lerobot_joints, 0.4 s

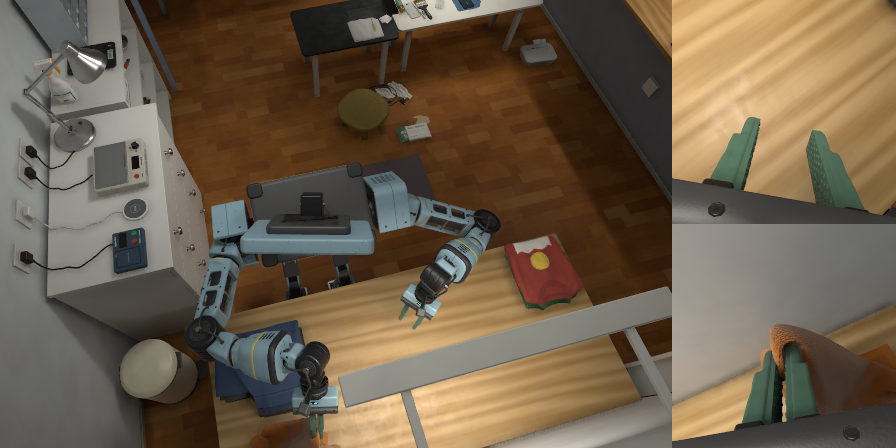R joints 132 22 -79 87 55 -92 73, 668 -115 1150, 74 -14 -66, -21 -98 -4, 5. L joints 71 68 -32 139 83 -81 12, 410 236 958, 33 -38 -87, -76 -65 -1, 41. Torso joints 385. Base. Camera 704 -69 2414, -43 10 -90, 23 97 -1
{"right_j1.pos": 132.2, "right_j2.pos": 21.8, "right_j3.pos": -79.4, "right_j4.pos": 87.0, "right_j5.pos": 54.7, "right_j6.pos": -92.3, "right_j7.pos": 73.3, "right_grip.pos": 5, "left_j1.pos": 71.2, "left_j2.pos": 68.2, "left_j3.pos": -31.5, "left_j4.pos": 138.9, "left_j5.pos": 82.7, "left_j6.pos": -81.3, "left_j7.pos": 11.6, "left_grip.pos": 37, "t1.pos": 384.7, "forward.pos": 0.0, "left.pos": 0.0, "turn_left.pos": 0.0}

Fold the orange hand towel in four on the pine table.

{"right_j1.pos": 136.3, "right_j2.pos": 21.5, "right_j3.pos": -75.0, "right_j4.pos": 88.5, "right_j5.pos": 58.5, "right_j6.pos": -89.2, "right_j7.pos": 62.5, "right_grip.pos": 6, "left_j1.pos": 71.2, "left_j2.pos": 68.2, "left_j3.pos": -31.5, "left_j4.pos": 138.9, "left_j5.pos": 82.6, "left_j6.pos": -81.3, "left_j7.pos": 11.6, "left_grip.pos": 37, "t1.pos": 384.8, "forward.pos": 0.1, "left.pos": -0.1, "turn_left.pos": 0.0}
